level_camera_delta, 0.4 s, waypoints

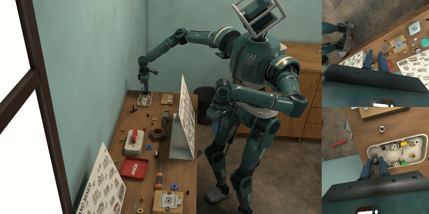R -76 1224 2004, 11 99 -2, -7 -1 -100, 22. L 256 904 1155, 0 100 0, -76 0 -65, 16. Base. Camera 1275, 1 56 83, 100 -2 0

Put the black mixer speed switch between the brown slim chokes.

R500465499502500509500 L500500500 B500500500
